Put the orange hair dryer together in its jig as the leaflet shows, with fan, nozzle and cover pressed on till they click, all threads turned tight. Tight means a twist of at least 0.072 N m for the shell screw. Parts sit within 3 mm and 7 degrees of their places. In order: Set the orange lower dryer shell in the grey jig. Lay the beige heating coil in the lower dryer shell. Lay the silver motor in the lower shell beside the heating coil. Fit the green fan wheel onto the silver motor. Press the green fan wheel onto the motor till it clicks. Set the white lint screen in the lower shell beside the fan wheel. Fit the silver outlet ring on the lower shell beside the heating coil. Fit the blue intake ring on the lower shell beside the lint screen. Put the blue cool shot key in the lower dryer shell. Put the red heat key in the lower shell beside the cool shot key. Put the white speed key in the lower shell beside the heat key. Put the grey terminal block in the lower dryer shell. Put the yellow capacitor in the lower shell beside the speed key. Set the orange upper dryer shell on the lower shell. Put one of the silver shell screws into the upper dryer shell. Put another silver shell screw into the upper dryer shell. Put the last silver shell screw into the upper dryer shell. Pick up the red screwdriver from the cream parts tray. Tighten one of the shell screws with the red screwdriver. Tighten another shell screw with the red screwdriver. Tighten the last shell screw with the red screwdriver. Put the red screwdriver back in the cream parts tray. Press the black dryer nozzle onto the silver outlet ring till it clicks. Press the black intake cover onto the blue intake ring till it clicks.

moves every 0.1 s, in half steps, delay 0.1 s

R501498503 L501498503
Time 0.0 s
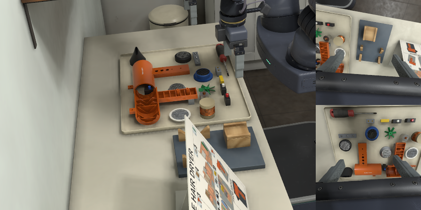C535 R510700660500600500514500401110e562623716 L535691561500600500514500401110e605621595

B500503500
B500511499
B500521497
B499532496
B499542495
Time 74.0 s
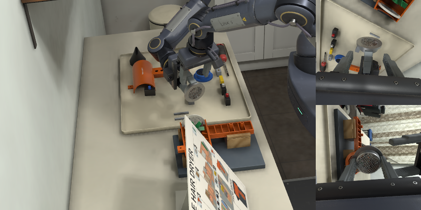C535 R508729588543516411507401485053e538678679 L508717588486594530410500456068e568628521

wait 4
R502498498 L502500498
hold
hold
hold
L499514504498498500500
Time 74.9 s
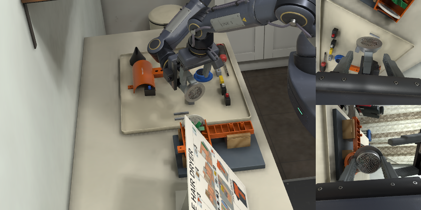C535 R508729588543515411507401486053e538679678 L508717588486594530410500456068e568628521

L494530511
L493540516
L495542515500500500500
L496538511
L497530507
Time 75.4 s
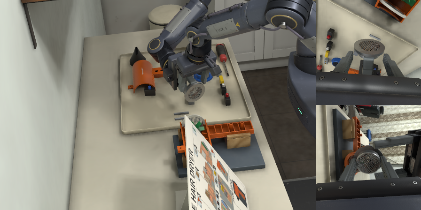C535 R508729588543515411507401486053e538679678 L507726591486595528410500456068e563631524

L499516504500500500500
hold
hold
L502498500500500500481
hold
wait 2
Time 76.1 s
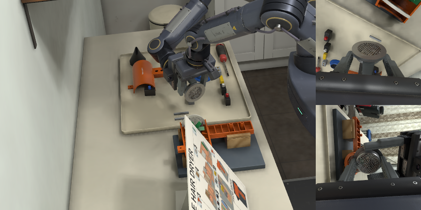C535 R508729588543515411507401486053e538679678 L506729592486595528410500456068e561633526

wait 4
L502498500500500500496
hold
hold
R504500499500500500511
hold
hold
R502498500 L502498498
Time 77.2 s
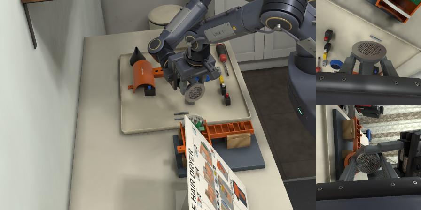C535 R508729588543515411506401486053e538679679 L506729592486595528410500456052e561633526

hold
hold
hold
hold
R492496518
R484492542 L504496497
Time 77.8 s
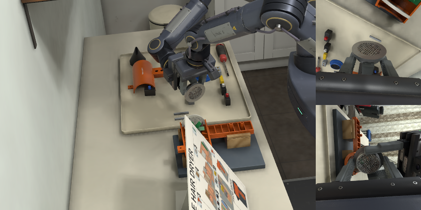C535 R508728588544515411506401486064e538679679 L506729592486595528410500456052e561633526

R483492565 L505484485
R486494579 L508468470500498500500
R488496590502502502500 L508464460500490500500
R492498598506504501500 L507468456500482500500
R498506580514510499500 L504482462498474500500
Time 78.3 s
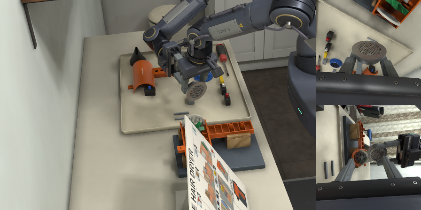C535 R503727609542517411507401485064e542679684 L507723585485595527413500451052e565630522

R504512558522516497500 L501492467498466498500
R509514541528520498500e535454530 L500496469498462498500
R512516528530522498504 L500496469498462498500
R512516520530524498500 L500498471498464498500
R511518522532524497500 L500498469498462498500
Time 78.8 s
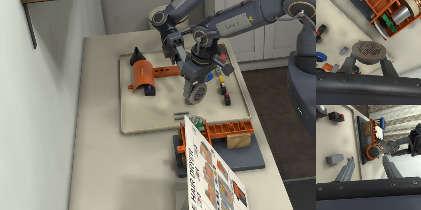C535 R505731622528536411500407463064e550669693 L507722577478596520432500426052e572624523

R511516524533522499500 L500498469500462498500
R511516524533522499500 L500498469500462500500
R511516524530524498500 L500498469498462500500
R511516524530524498500 L502498469498462498500
R512514526530522498500 L502500469500462498500
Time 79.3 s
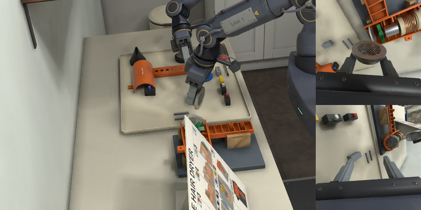C535 R507736629510560421488422439068e559653693 L507721569474596510462500407052e576621526

R512514526532522497500 L502500469500460498500
R512516526532524497500 L502500471500462498500
R514514526532524497500 L502500469500462498500
R514514528530522498500 L502502469500462498500
R514514528531522500500 L502500469500462498500
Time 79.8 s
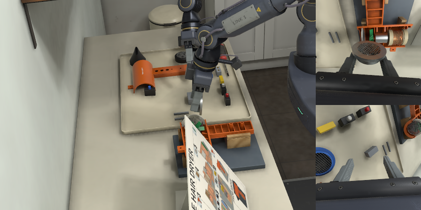C535 R510740636497580440471442424068e565639687 L507722561474597501497500400052e578619530

R514514530533524499500 L504500471500462498500
R514512530532524497500 L504500471500462498500
R514512528530522498500 L502502471502462498500
R514512530532522497500 L502502471502460498500
R514512530532524497500 L504500471500462498500e496502503
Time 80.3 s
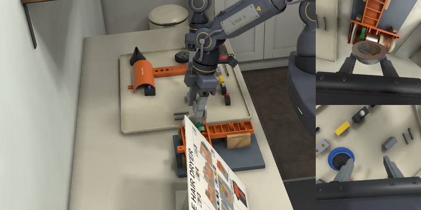C535 R513744644488594467453465419068e569629677 L507722553478597492532500405052e578619533

R514512530532524497500 L504500471500462500500
R516512529530522498500 L504502469502462500500
R516510529530522498500 L502502471502462498500
R516510529530522498500 L503500473502462498500
R516508525528520498500 L504500473502462498500
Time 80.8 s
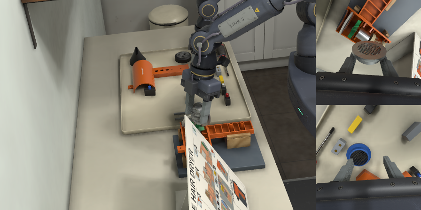C535 R517748652486599497436489424068e567624660 L507723546483598486563500423052e577619534

R510504520522516499500 L504500471500462500500
R509502514514512499500 L504502473500462500500
R506502507508506498500 L503500473502462500500
L503500475502462500500
L504500473502462500500
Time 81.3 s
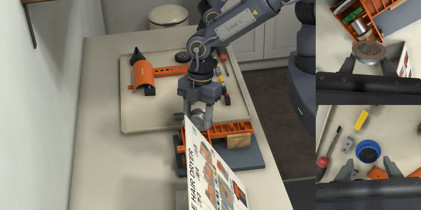C535 R519749656488598513428500431068e564623646 L508723538490598482586500450052e576620535

L504502473502462500500
L504500473502462500500
L503500473502462500500
L503500475502462500500
L505502474502462500500
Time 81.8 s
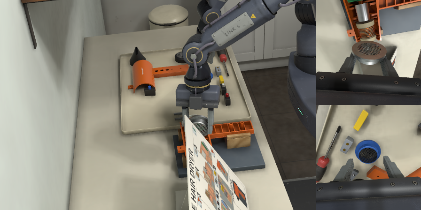C535 R519749656488598513428501430068e564623646 L508724531497598482599500483052e574621536

L503510477502468500500
L502522481502474500500
L502542489500484500500
L503558495500492500500
L502556500
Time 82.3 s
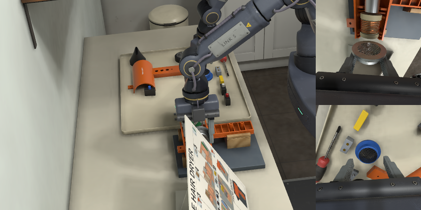C535 R519749656488598513428501430068e564623646 L508731527502598483600499507052e570624536

L502542500
L502522500
L502506500
hold
hold
L502498502
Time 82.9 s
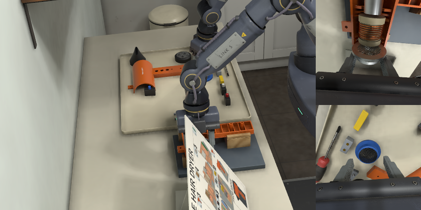C535 R519749656488598513428501430068e564623646 L508739526502599483600500507052e565628538

L502502502
L502506502
L502508502
L502506502
L502504500500500502500
L502506500
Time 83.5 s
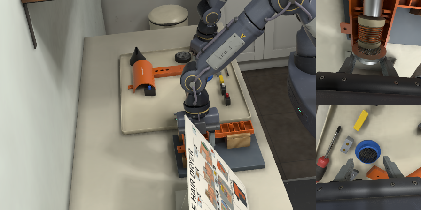C535 R519749656488598513428501430068e564623646 L509741527502598483600499507052e564628538

L502506500
L502506500
L502508500
L502510500
L502510500
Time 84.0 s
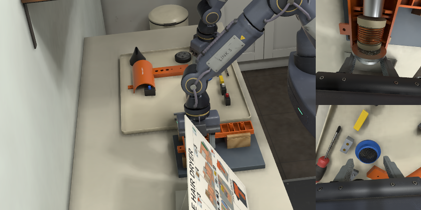C535 R519749656488598513428501430068e564623646 L509743527501599483600500507052e563629538

L502508500
hold
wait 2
L502498500500500500510
hold
hold
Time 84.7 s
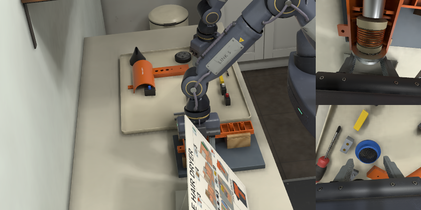C535 R519749656488598513428501430068e564623646 L509745527501599483600500507052e562630538

hold
hold
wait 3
R502516502
R502532502
R500536500
